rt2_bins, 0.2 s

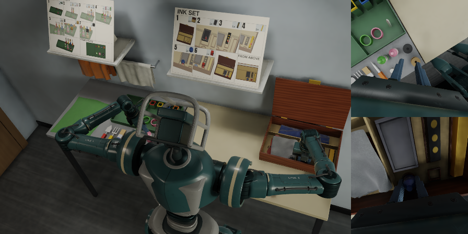R 444 -417 29, 0 0 -100, -1 -100 0, 29. L 316 347 181, 14 -21 -97, -70 -71 5, 31. Base. Camera -568 -419 1512, 56 36 -75, 39 -91 -15

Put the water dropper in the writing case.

0 128 128 126 128 128 128 200 128 128 128 128 128 128 184 128 128 128
